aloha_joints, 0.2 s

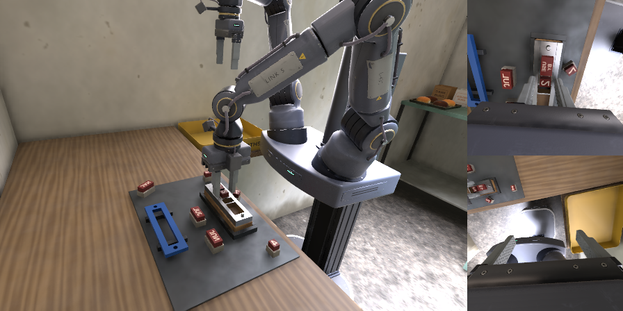R joints -31 5 1 92 -17 93 33, 351 -134 1202, 0 0 -100, 0 -100 0, 110. L joints -4 36 8 103 -32 51 -50, 459 151 928, 0 0 -100, -99 -11 0, 35. Torso joints 536. Camera 690 661 1295, -40 -81 -43, -91 41 7
[-0.067, 0.621, 0.141, 1.796, -0.566, 0.882, -0.874, 0.32, -0.540, 0.094, 0.017, 1.610, -0.297, 1.627, 0.569, 1.00, 0.536]

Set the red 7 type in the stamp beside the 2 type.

[-0.077, 0.592, 0.146, 1.793, -0.547, 0.915, -0.858, 0.24, -0.540, 0.093, 0.017, 1.610, -0.297, 1.627, 0.569, 1.00, 0.536]
